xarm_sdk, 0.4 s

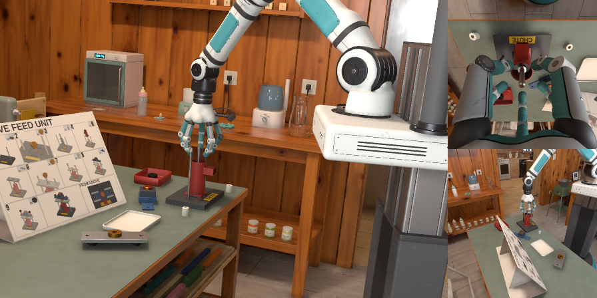R 488 -323 167, 0 0 -100, 94 35 0, 60, tips 0 -38 147, 36 -12 147, 23 31 147, -22 31 146, -36 -12 147. Camera 313 1421 565, 6 -97 -22, -99 -7 8
arm.set_servo_cartesian([488.5, -322.7, 167.2, -179.8, 0.1, 110.4])
arm.set_gripper_position(323)
arm.move_thumb(0.0, -38.1, 146.8)
arm.move_index(36.5, -12.0, 146.8)
arm.move_middle(22.7, 31.0, 146.6)
arm.move_ring(-22.0, 30.6, 146.2)
arm.move_little(-36.3, -11.7, 147.0)

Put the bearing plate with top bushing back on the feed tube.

arm.set_servo_cartesian([489.3, -321.9, 197.9, -179.8, 0.0, 110.4])
arm.set_gripper_position(326)
arm.move_thumb(0.0, -38.2, 146.4)
arm.move_index(37.1, -12.1, 146.1)
arm.move_middle(23.1, 30.9, 145.9)
arm.move_ring(-22.6, 30.9, 147.0)
arm.move_little(-36.2, -11.7, 147.0)
